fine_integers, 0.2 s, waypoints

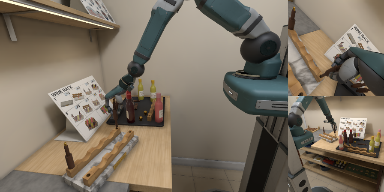R 637 85 159, 2 -1 -100, 99 14 2, 15, tips 15 31 124, 21 61 125, 4 61 125. Base. Camera 306 652 462, 28 -90 -34, -96 -28 -4
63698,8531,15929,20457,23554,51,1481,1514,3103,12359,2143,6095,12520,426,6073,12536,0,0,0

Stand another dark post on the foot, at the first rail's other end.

63808,8588,15419,20282,23559,138,7,1621,4228,12058,2057,5372,12270,441,5685,12396,4,0,-1
